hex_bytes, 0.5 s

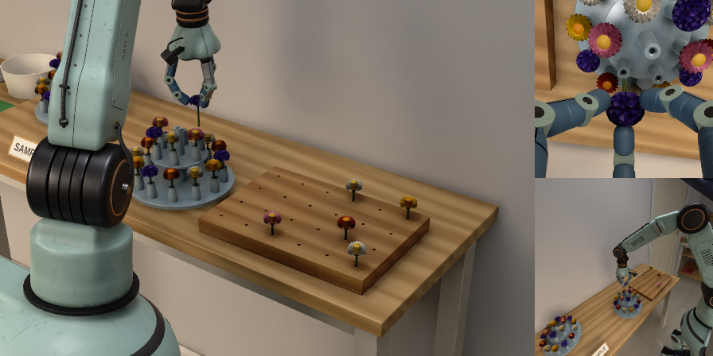R -138 683 1562, 2 100 2, -55 -1 83, 27, tips 0 -21 146, 20 12 146, -19 11 146. Base. Camera 1713, 0 48 88, 100 1 0

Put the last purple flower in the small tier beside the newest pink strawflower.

8167EF9297C97B4802E9D800800800800800800800800800800800800
